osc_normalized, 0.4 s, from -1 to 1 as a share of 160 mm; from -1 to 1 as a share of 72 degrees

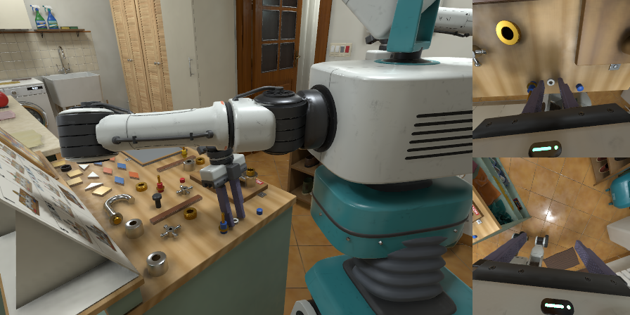R 384 -216 260, 0 0 -100, 0 -100 0, 128. L 223 290 17, -19 -15 -97, 64 -77 0, 36. Base. Camera -369 389 481, 89 -16 -42, -18 -98 -2

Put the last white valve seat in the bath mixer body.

[0.000, 0.000, 0.000, 0.000, 0.000, 0.000, -1.00, 0.000, 0.000, 0.000, 0.000, 0.000, 0.000, 0.77, 0.000, 0.000, 0.000]
